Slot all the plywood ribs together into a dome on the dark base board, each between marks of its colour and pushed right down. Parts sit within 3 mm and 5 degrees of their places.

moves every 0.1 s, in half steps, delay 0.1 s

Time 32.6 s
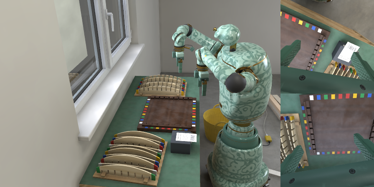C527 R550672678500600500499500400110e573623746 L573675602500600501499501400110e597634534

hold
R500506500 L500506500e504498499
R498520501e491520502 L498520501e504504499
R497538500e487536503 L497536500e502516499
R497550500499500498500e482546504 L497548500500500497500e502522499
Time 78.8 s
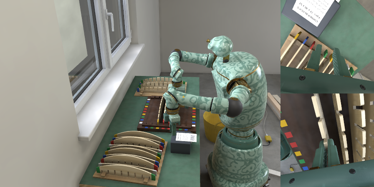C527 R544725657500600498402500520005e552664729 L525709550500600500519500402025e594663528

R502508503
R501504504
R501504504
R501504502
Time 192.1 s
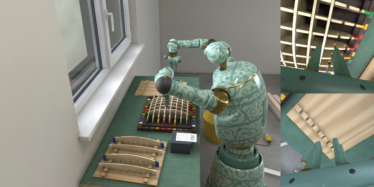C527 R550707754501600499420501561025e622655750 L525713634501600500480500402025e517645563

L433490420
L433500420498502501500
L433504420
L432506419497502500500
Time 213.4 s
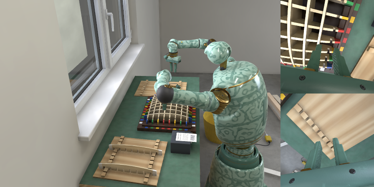C527 R550707754501600499420501561025e622655750 L519713622501600502481502402025e517652548

L432500413497502500500
L433502410
L432502409497502500500
L431502412498502501500
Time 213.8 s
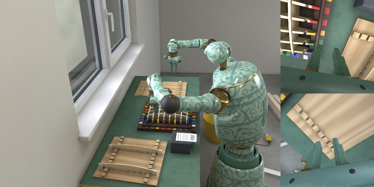C527 R550707754501600499420501561025e622655750 L505712603501600502479502402025e522658532

L430504410497502502500
L430504410497502502500
L431504412
L431502412497502500500
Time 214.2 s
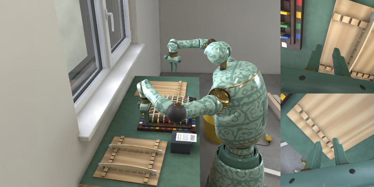C527 R550707753501600499420501561025e622655750 L490712585501600501478502402025e527664522

L436502418497504500500
L446502431
L460502445497502502500
L473502462
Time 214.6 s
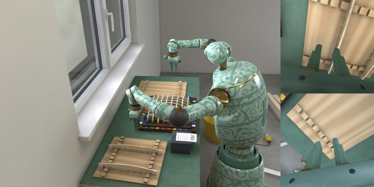C527 R550707753501600499420501561025e622655750 L476712568501600501476502403025e529667519

L487500480
hold
hold
hold
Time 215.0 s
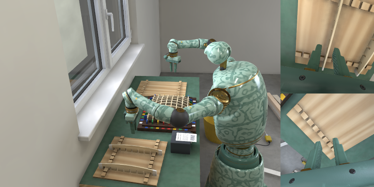C527 R550707753501600499420501561025e622655750 L472712563500600500475500403025e529668518

L499522496
L500546490
L501572484
L499586483501502502500
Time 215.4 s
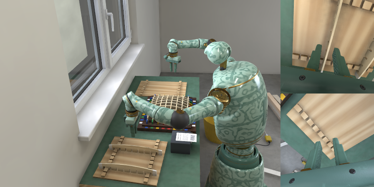C527 R550707753501600499420501561025e622655750 L472719562500600500476500403025e529669518

L499584486
L501572492
L502554496
L502538499
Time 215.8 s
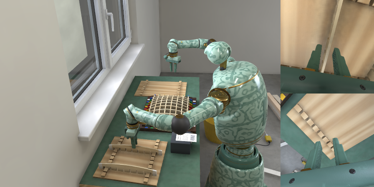C527 R550707753501600499420501561025e622655750 L472735560500600500475500403025e530675516

L502518499
hold
hold
L500498500500500500475
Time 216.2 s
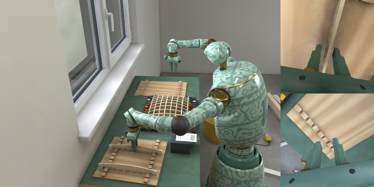C527 R550707753501600499420501561025e622655750 L472740560500600500475500403025e530676516

hold
hold
hold
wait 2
L501478502
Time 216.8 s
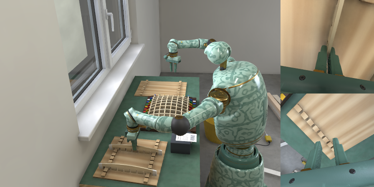C527 R550707753501600499420501561025e622655750 L472740560500600500475500403005e530676516

L501452502
L501424502
L502406503e501470502
L511404524e496464508
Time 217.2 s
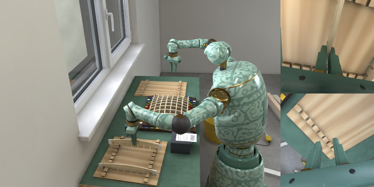C527 R550707753501600499420501561025e622655750 L472728560499600501475500403005e531674516

L522414548
L534438573
L540462588500498500500
L548480597
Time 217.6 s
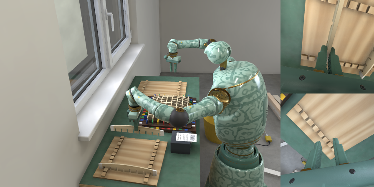C527 R550707753501600499420501561025e622655750 L477713572499600500475500403005e529668519

L549490599502498499500
L547496600
L547498600
L549498602
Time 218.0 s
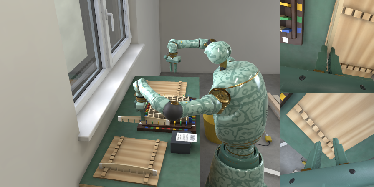C527 R550707753501600500420501561025e622655750 L487711592500600500476500403005e523663527

L549498602e472472565
L549500599502498499500e476472570
L549498599e478472576
L547498600503498500500
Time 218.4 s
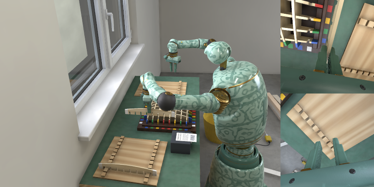C527 R550707753501600500420501561025e622655750 L498711614500600500477500403005e518657541

L547498600
L547500600
L549498602
L549498602501498502500
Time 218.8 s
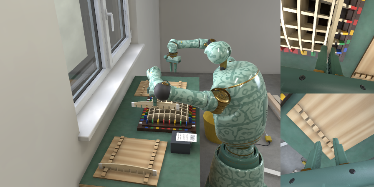C527 R550707753501600500420501561025e622655750 L508711635500600500478500402005e514652560

L547498600
L547500600503498500500
L546500601
L546498601
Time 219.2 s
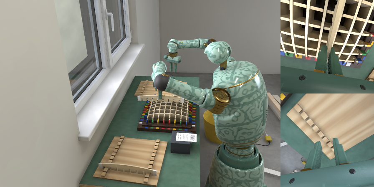C527 R550707753501600500420501561025e622655750 L518711656500600500479500402005e516649581

L547498600
L547498600503498500500
L547500600
L547506600
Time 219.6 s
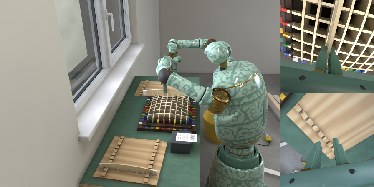C527 R550707753501600500420501561025e622655750 L528711677501600500480500402005e522650602

L545514597501498502500
L538528585e548548582
L530542565e535556561
L518544539
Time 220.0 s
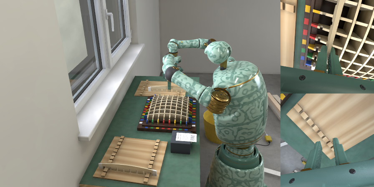C527 R550707754501600499420501561025e622655750 L538716696501600500481500402005e533656622

L508536517
L501518504
L500506500
L500500500
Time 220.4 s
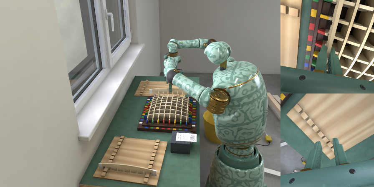C527 R550707753501600500420501561025e622655750 L539722700501600501481501402005e536663627

hold
L502498499
L508500497500502500500
L512504496498504501500
L509506498
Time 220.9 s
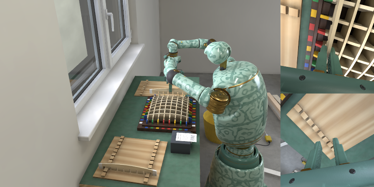C527 R550707754501600499420501561025e622655750 L539722700501600501481501402005e536663626

L504506499
L502508499
L502512499
L502516499
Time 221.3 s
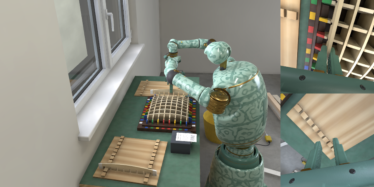C527 R550707754501600499420501561025e622655750 L541724699500600500479500402005e536663627

L502518499
L500518500
L500518500
L502518499
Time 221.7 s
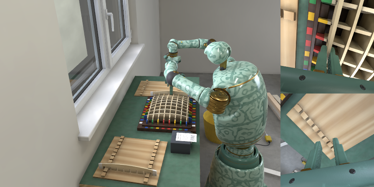C527 R550707753501600499420501561025e622655750 L541728699500600500479500402005e536666627

L502518499
L502524499
L502528499
L502524499
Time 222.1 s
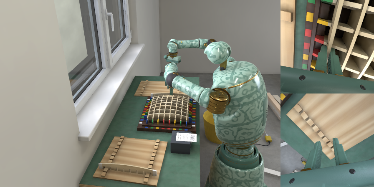C527 R550707753501600499420501561025e622655750 L541733699500600500480500402005e535668627

L502516499
L502508499
hold
hold
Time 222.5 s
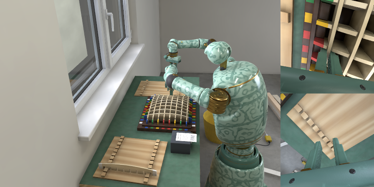C527 R550707753501600499420501561025e622655750 L541736699501600500480500402005e535670627

L502504499
L500502500500500500520
hold
L502500499
hold
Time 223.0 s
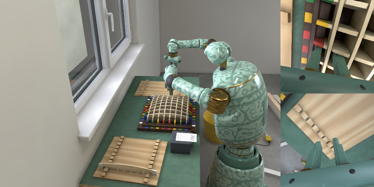C527 R550707754501600499420501561025e622655750 L541736699501600500480500402025e535671627

L502494499
L500478500
L500454500
L500424500
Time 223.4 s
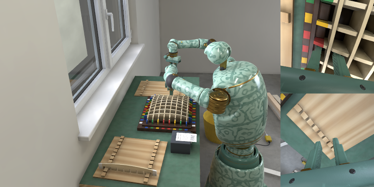C527 R550707754501600499420501561025e622655750 L541734699501600500480500402025e535669627

L500406497
L496398488e501452489
L490404475e490456475
L477430444e465460449
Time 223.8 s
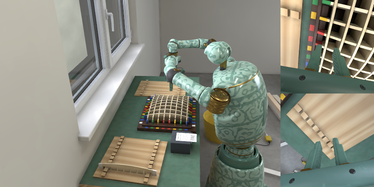C527 R550707754501600499420501561025e622655750 L540716699501600500480500402025e536660626

L466458417e445466423
L458482401e438478407
L456496398497502500500e442490403
L457502396
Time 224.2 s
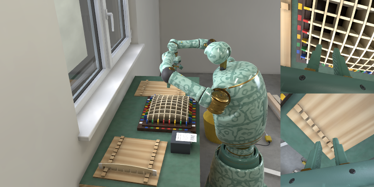C527 R550707753501600499420501561025e622655750 L534706683500600501479501402025e526653610

L457504396
L457506396
L457506396
L457506396
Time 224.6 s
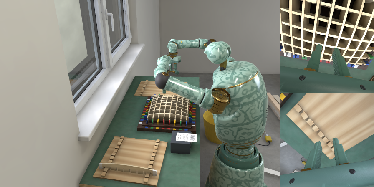C527 R550707754501600499420501561025e622655750 L524706662500600501479501402025e516652589

L457506396499502498500
L457506396
L457506396e498520403
L457506396e503526404
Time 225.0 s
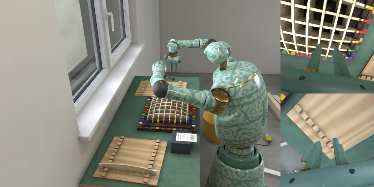C527 R550707753501600499420501561025e622655750 L514707641500600501478501403025e513654567

L459508398
L459508398497502500500
L457506396
L457506396
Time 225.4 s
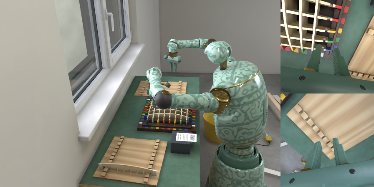C527 R550707753501600499420501561025e622655750 L505708619500600501477501403025e515659547

L457506396
L457506396
L457506396
L457506396497500500500
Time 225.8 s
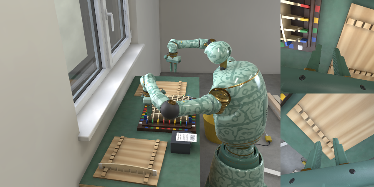C527 R550707753501600499420501561025e622655750 L495709598500600501477501403025e521664530

L459506398497502500500
L457506396
L457506396
L457506396
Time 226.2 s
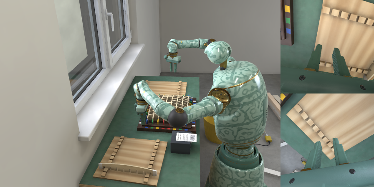C527 R550707753501600499420501561025e622655750 L486710576500600500476500403025e529669519

L456506398
L457506399
L459506398497502500500
L457504396
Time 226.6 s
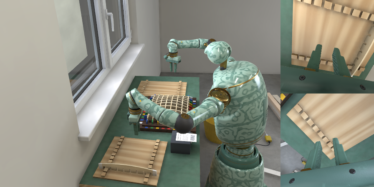C527 R550707753501600499420501561025e622655750 L477711557500600501476501403025e534672513

L457504399
L462504408
L469504421
L476502440
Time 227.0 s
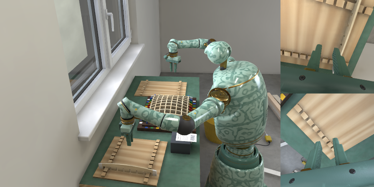C527 R550707753501600499420501561025e622655750 L468712536500600500475500403025e535673512

L482502458498502501500
L490502477
hold
hold
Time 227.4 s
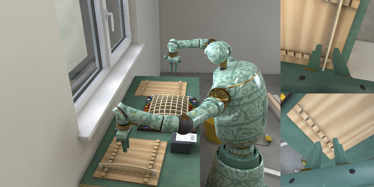C527 R550707753501600499420501561025e622655750 L463713525500600500474500403025e533673513

hold
L499520496
L498546491
L496572485
